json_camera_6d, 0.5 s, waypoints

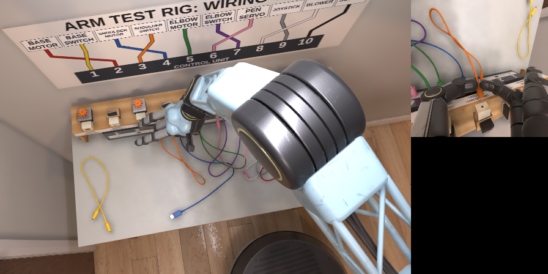R -107 -9 1074, -37 34 86, -92 -3 -38, 2, tips 0 -15 159, 30 105 172, 0 10 161, -30 94 176. Base. Camera 1157, 0 -30 -96
{"arm": {"position": [-0.107, -0.009, 1.074], "rotation": [0.103, 0.940, -0.325, -0.923, -0.032, -0.384], "gripper": 0.002, "thumb": [0.000, -0.015, 0.159], "index": [0.030, 0.105, 0.172], "middle": [0.000, 0.010, 0.161], "ring": [-0.030, 0.094, 0.176]}, "base": [0.000, 0.000, 0.000]}

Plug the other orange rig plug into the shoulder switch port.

{"arm": {"position": [-0.108, -0.020, 1.070], "rotation": [0.088, 0.915, -0.394, -0.921, -0.075, -0.382], "gripper": 0.000, "thumb": [0.000, -0.007, 0.154], "index": [0.030, 0.107, 0.171], "middle": [0.000, -0.002, 0.154], "ring": [-0.030, 0.094, 0.176]}, "base": [0.000, 0.000, -0.001]}
